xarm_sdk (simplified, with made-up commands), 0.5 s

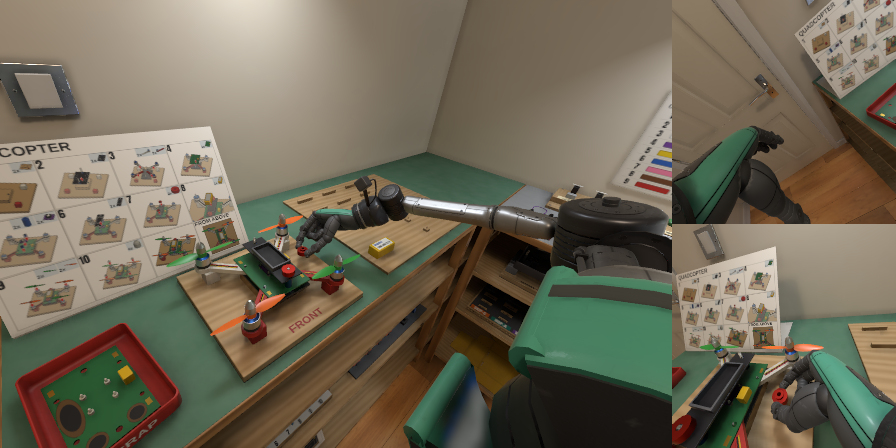R 504 -402 922, 5 73 -68, 100 -8 -1, 9, tips 15 30 124, 15 64 125, 6 44 65, -10 41 58, -21 41 52. L 432 286 1086, 1 0 -100, -100 1 -1, 96, tips 15 12 123, 21 -106 124, 4 -106 125, -13 -107 122, -28 -104 102. Base. Head -46 26. Camera 127 -66 1303, 56 -64 -52, -71 -70 10
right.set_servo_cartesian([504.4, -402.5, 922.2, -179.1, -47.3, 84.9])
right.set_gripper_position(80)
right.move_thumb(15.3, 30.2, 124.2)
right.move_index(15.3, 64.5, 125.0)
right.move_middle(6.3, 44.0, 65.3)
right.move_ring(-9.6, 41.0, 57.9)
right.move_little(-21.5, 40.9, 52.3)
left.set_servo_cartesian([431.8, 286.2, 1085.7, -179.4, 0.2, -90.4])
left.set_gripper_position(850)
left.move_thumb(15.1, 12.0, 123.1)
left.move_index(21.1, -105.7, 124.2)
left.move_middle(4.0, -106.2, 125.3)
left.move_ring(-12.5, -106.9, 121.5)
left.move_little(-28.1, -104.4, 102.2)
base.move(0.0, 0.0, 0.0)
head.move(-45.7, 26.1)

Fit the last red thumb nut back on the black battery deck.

right.set_servo_cartesian([503.9, -451.1, 964.3, -178.1, -43.6, 82.7])
right.set_gripper_position(0)
right.move_thumb(15.5, 37.1, 122.6)
right.move_index(16.2, 57.7, 123.2)
right.move_middle(6.3, 45.0, 64.0)
right.move_ring(-10.6, 41.8, 57.2)
right.move_little(-21.4, 41.7, 51.5)
left.set_servo_cartesian([431.8, 286.3, 1085.7, -179.4, 0.2, -90.4])
base.move(-0.1, 0.0, 0.0)
head.move(-45.6, 26.1)
